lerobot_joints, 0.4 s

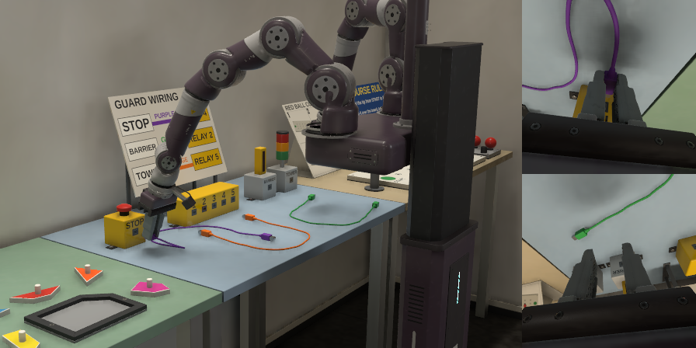R joints 19 -1 75 88 -65 -4 54, 394 -290 164, 33 -5 -94, 14 99 0, 34. L joints 19 46 60 48 30 11 -47, 517 323 48, 30 0 -95, -1 100 0, 15. Torso joints 831. Base. Camera -800 1647 640, 57 -79 -23, -81 -59 1
{"right_j1.pos": 19.3, "right_j2.pos": -1.0, "right_j3.pos": 75.4, "right_j4.pos": 88.0, "right_j5.pos": -64.9, "right_j6.pos": -4.0, "right_j7.pos": 54.3, "right_grip.pos": 36, "left_j1.pos": 19.0, "left_j2.pos": 46.0, "left_j3.pos": 59.7, "left_j4.pos": 47.5, "left_j5.pos": 30.0, "left_j6.pos": 11.3, "left_j7.pos": -47.2, "left_grip.pos": 16, "t1.pos": 831.1, "forward.pos": 0.0, "left.pos": 0.0, "turn_left.pos": 0.0}

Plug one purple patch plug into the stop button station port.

{"right_j1.pos": 19.3, "right_j2.pos": -1.0, "right_j3.pos": 75.5, "right_j4.pos": 88.0, "right_j5.pos": -64.9, "right_j6.pos": -4.0, "right_j7.pos": 54.3, "right_grip.pos": 36, "left_j1.pos": 17.9, "left_j2.pos": 50.8, "left_j3.pos": 52.5, "left_j4.pos": 48.5, "left_j5.pos": 25.2, "left_j6.pos": 12.4, "left_j7.pos": -41.3, "left_grip.pos": 0, "t1.pos": 831.1, "forward.pos": 0.2, "left.pos": 0.0, "turn_left.pos": 0.0}
